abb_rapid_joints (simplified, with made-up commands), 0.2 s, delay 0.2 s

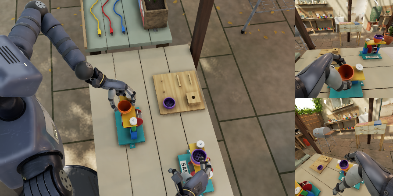R joints 16 80 -28 116 -84 27 -140, 500 -262 303, 7 76 -64, 100 -9 0, 96, tips 15 -12 123, 21 106 124, 4 106 125, -13 107 122, -28 104 102. L joints 61 65 -98 135 9 -42 113, 411 107 198, 3 -57 -82, -100 1 -4, 58, tips 14 -10 124, 24 -83 125, 6 -83 125, -10 -43 56, -22 -42 51. Torso joints 792. Base. Camera 189 -553 1403, 23 46 -86, 91 -41 2
T_ROB_R: MoveAbsJ [16.4,80.1,-28.1,115.7,-83.8,26.6,-140.0], v10, fine, tool0;
T_ROB_R: g_MoveTo 96.0;
T_ROB_R: Set_thumb [15.0,-12.1,123.1];
T_ROB_R: Set_index [21.1,105.7,124.2];
T_ROB_R: Set_middle [4.0,106.3,125.3];
T_ROB_R: Set_ring [-12.5,106.7,121.6];
T_ROB_R: Set_little [-28.1,104.4,102.2];
T_ROB_L: MoveAbsJ [61.2,64.6,-98.1,134.5,9.5,-42.0,112.7], v10, fine, tool0;
T_ROB_L: g_MoveTo 58.1;
T_ROB_L: Set_thumb [14.5,-10.0,124.4];
T_ROB_L: Set_index [23.9,-83.5,125.4];
T_ROB_L: Set_middle [5.9,-82.6,124.9];
T_ROB_L: Set_ring [-10.3,-43.1,55.9];
T_ROB_L: Set_little [-22.0,-41.7,50.6];
Set_torso [791.9];
Set_base [0.0,0.0,0.0];

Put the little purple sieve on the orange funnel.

T_ROB_R: MoveAbsJ [16.3,80.2,-28.1,115.8,-83.8,26.5,-139.9], v10, fine, tool0;
T_ROB_L: MoveAbsJ [62.3,66.0,-98.0,135.5,11.1,-41.6,111.8], v50, fine, tool0;
T_ROB_L: g_MoveTo 70.3;
T_ROB_L: Set_thumb [15.4,-3.7,124.4];
T_ROB_L: Set_index [23.9,-89.5,125.4];
T_ROB_L: Set_middle [5.9,-89.8,124.9];
T_ROB_L: Set_ring [-10.3,-40.9,60.5];
T_ROB_L: Set_little [-20.9,-38.7,57.2];
Set_base [-0.1,0.0,0.0];
